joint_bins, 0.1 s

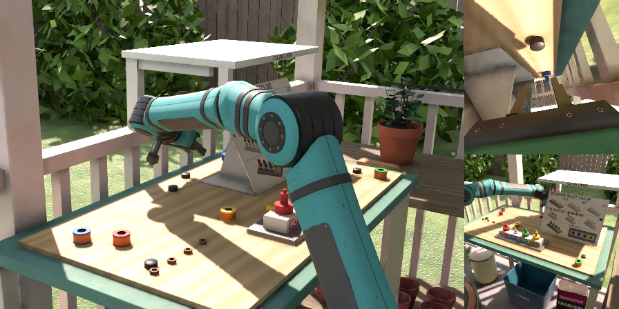R joints -4 27 76 -58 64 89, 1002 -100 86, 37 -74 -56, 89 45 -1, 40. Base. Camera -384 609 517, 83 -49 -27, -51 -86 2

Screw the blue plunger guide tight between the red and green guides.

131 132 122 123 129 129 93 128 128 128
